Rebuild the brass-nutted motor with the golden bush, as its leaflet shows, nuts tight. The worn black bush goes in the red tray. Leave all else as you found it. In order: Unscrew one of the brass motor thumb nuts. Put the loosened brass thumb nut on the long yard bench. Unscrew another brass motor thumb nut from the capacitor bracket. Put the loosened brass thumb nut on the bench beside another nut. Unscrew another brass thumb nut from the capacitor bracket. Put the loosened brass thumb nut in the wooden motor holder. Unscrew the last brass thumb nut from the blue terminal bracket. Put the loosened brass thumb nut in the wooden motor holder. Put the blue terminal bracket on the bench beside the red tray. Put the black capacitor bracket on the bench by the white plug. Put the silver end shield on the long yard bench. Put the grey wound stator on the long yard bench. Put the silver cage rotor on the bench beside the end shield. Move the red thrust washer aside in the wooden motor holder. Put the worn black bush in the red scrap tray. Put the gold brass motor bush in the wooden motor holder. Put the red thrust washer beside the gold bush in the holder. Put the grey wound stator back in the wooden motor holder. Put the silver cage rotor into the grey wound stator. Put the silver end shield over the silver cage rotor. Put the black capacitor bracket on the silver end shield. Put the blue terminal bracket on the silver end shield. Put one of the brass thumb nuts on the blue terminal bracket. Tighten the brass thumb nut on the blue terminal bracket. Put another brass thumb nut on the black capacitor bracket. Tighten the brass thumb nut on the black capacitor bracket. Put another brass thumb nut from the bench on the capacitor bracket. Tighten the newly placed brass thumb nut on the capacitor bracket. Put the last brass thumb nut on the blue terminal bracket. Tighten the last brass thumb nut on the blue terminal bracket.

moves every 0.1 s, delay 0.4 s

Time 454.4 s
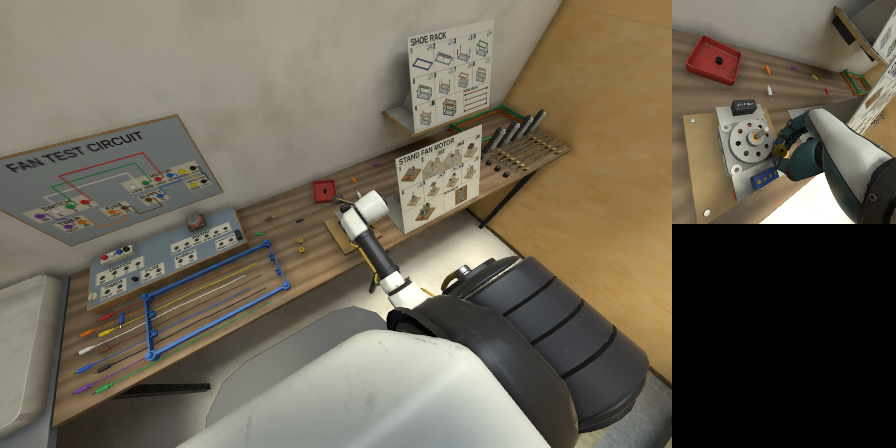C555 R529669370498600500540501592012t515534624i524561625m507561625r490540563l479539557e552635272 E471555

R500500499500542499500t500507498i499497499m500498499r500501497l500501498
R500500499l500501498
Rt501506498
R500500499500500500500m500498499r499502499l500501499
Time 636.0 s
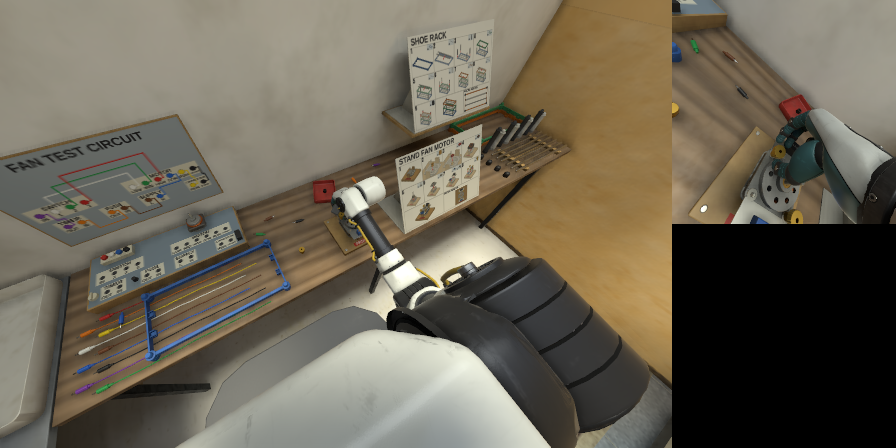C555 R507667376500600500442500581025t514527624i524566625m506567625r490540563l478539559e550633283 E471555

hold
R494502496500494500500t501498500i500503500m500502500
R488505491500487500500
R479508484500477500500
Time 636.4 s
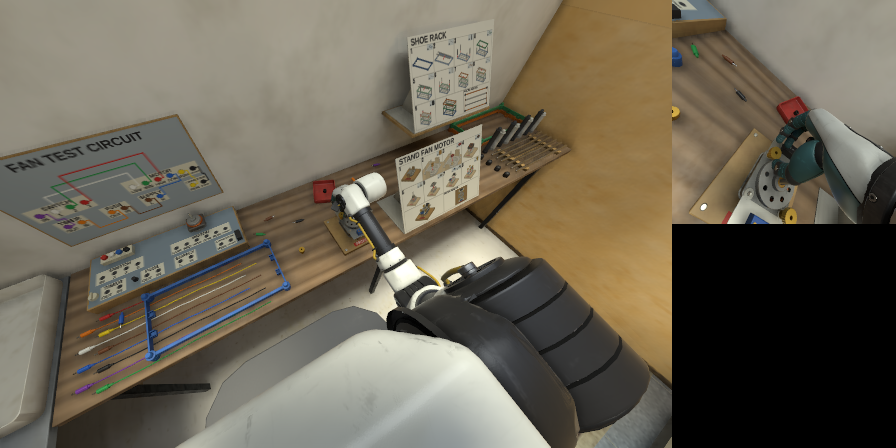C555 R507664376500600500442500581025t514527624i524566625m506567625r490540565l479539559e550633284 E471555

R473511479500469500500
R469511477500465500500
R468512476500464500500
R468512475500463501500
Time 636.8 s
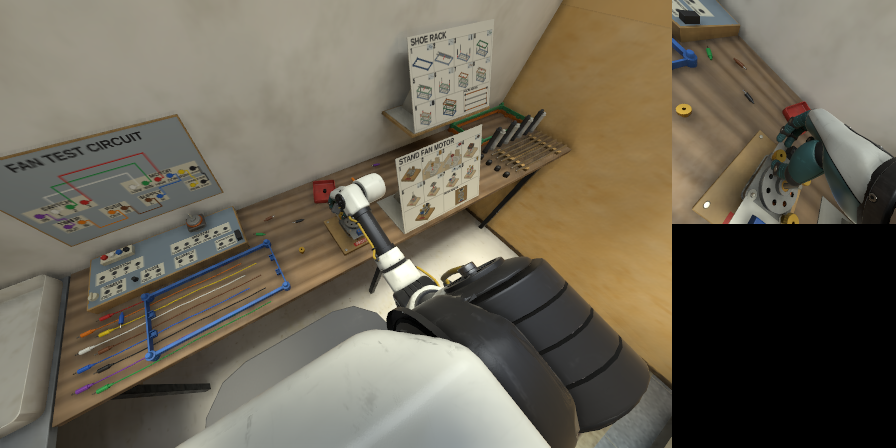C555 R504665373500600500433500574029t515525624i524569625m506569625r490540566l479539559e549633284 E471555

R467512475500463501500
R467512475500463500500
R467512476499463500500
R468512476499463500500
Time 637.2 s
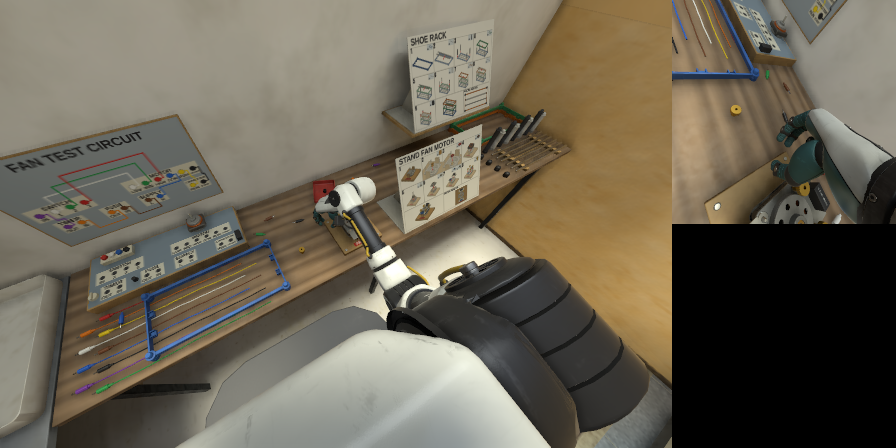C555 R492670364501600500406501535029t515525624i524569625m506569625r490540566l479539559e544633285 E471555

R470511477500465501500
R475509481500472501500
R483506487500480500500
R491503493500490500500
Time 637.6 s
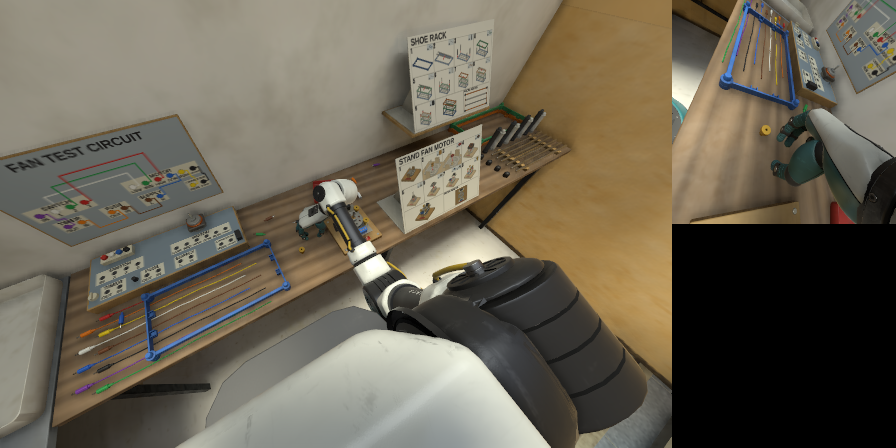C555 R479675355500600500401500484029t515525624i524569625m506569625r490540566l479539559e532632288 E471555

hold
hold
hold
hold
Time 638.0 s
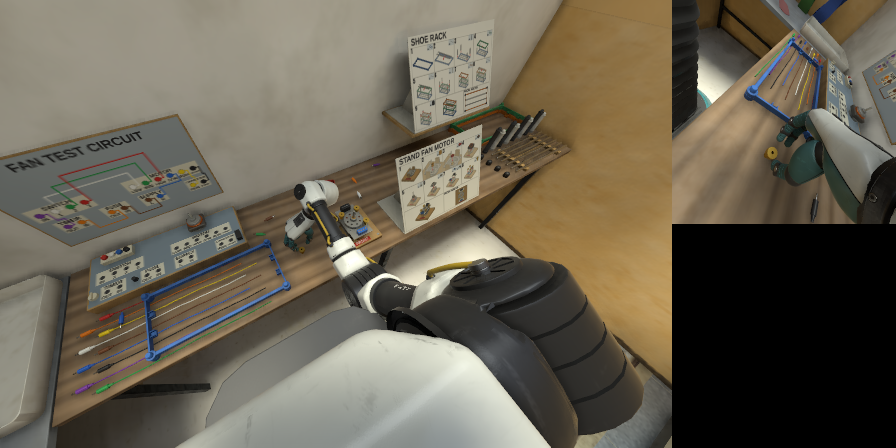C555 R471678348500600500413500451029t515525624i524569625m506569625r490540566l479539559e520628290 E471555

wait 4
R500502500
hold
hold
hold
R501504499500500499500
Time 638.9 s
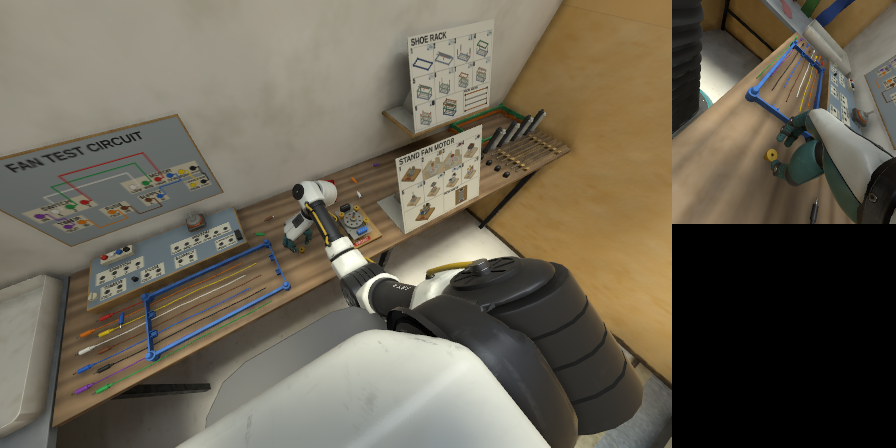C555 R470678348500600500413500450029t515525624i524569625m506569625r490540566l479539559e519628290 E471555

R501509499
R501514499
R500516500
R500514500
R500511499
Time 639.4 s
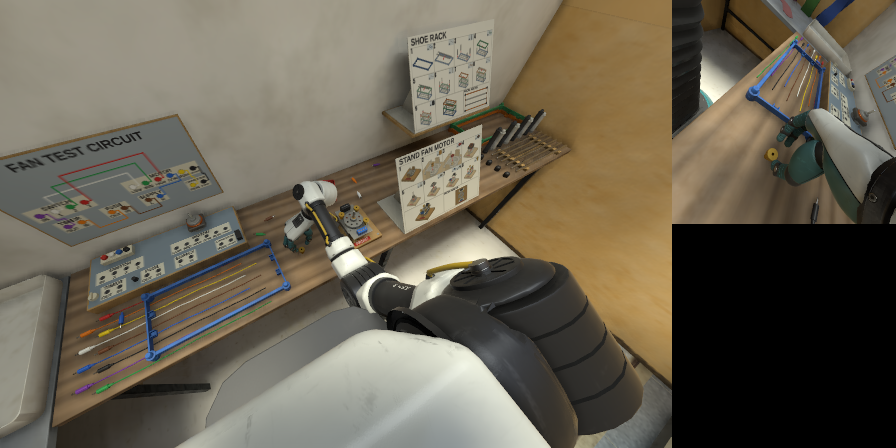C555 R471679348500600500413500450029t515525624i524569625m506569625r490540566l479539559e519628290 E471555

R500506499
hold
hold
hold
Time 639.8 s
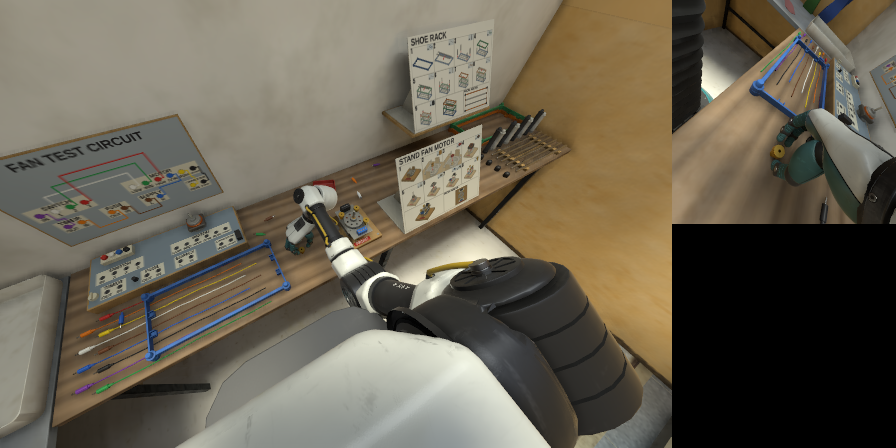C555 R471684348500600500413500450029t515525624i524569625m506569625r490540566l479539559e519628291 E471555

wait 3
Rt500504500i500496500m500496500
hold
Ri500496500m500496500
Rt500503500i500496500m500496500
Ri500496500
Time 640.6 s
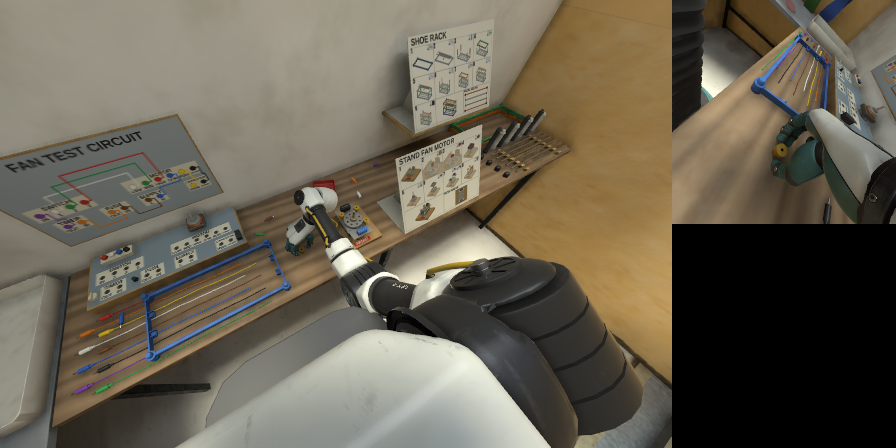C555 R471685348500600500413500450029t515525624i524569625m506569625r490540566l479539559e519628291 E471555

Rt500503500
Ri499499500
Rt502520493i498491497m500491496r500500498l500500499
Rt504535484i497482493m499483492r500500497l500500497
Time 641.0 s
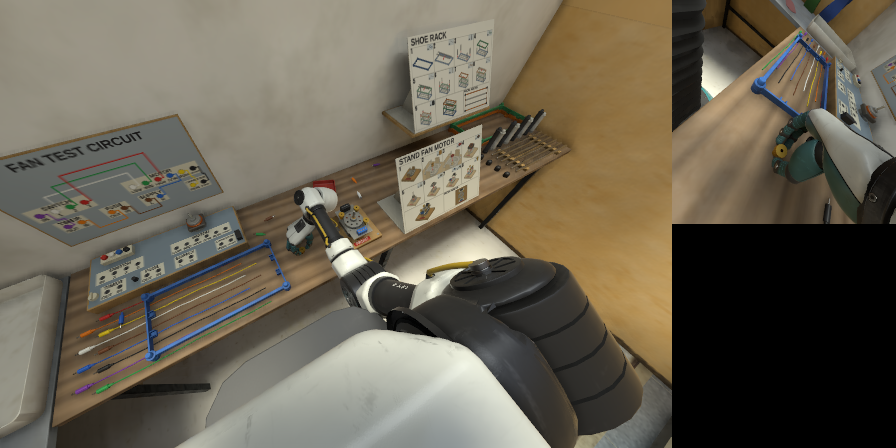C555 R471685348500600500413500450019t515529624i524564625m506564625r490540566l479539559e519628291 E471555

Rt504536481i497480491m499482490
R500498499t503532485i497480492m500482492r500500497l501500497
R501494500t502527487i497481492m501483492r500500497l501501498
R508490502500499500500t501525489i497483493m501484493l501501498
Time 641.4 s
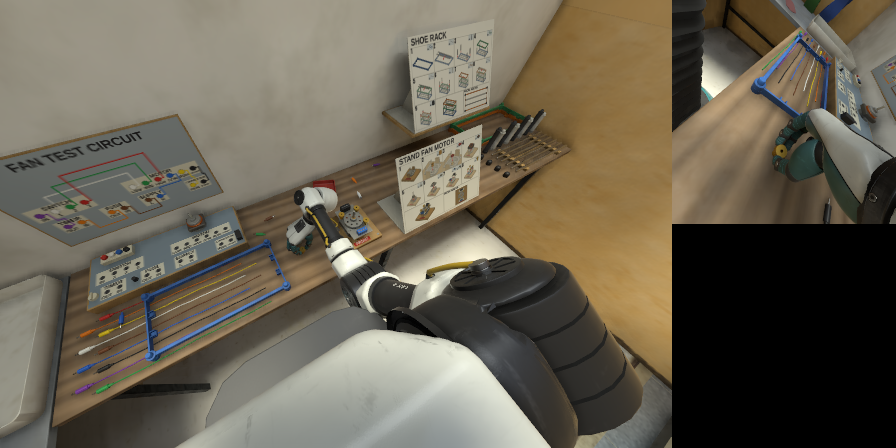C555 R471685348500600500413500450013t516533623i524562625m506561624r490540565l479539559e519628291 E471555

R518487505500498500500t500520492i497488496m500488495r500500497l500500498
R530484509500497500500t499513496i497492498m501492497l500500498
R540483512500497500500t498508498i497494499m501494498r500501497l500500498
R545483514500497500500t498505499i498496499m500496498l500501498
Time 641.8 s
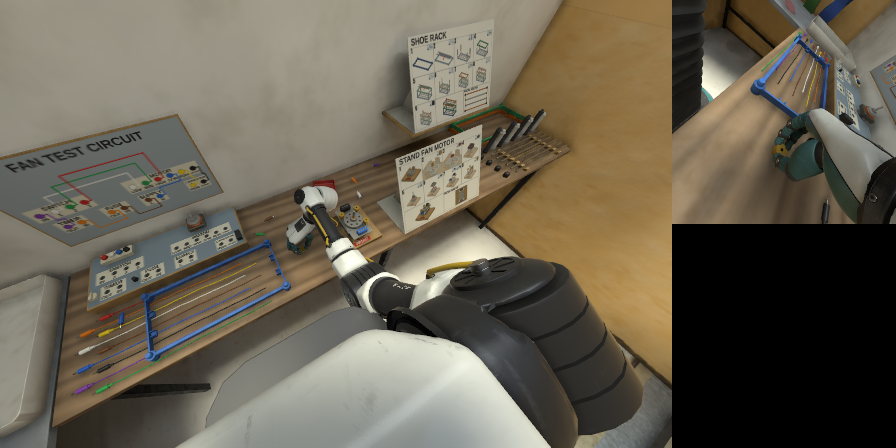C555 R472683348500600500413500450010t517535623i525560625m505561625r490540561l479540555e520628291 E471555

R546483514500497500500t498503499i499497499m500497499
R546483514500497500500t499503499i499499499m500498499r499501499l500501499
R545483513500497500500t499501499m500499499r499501500l500501500
R543484513500497500500t500502499m500498499r499501501l500500501
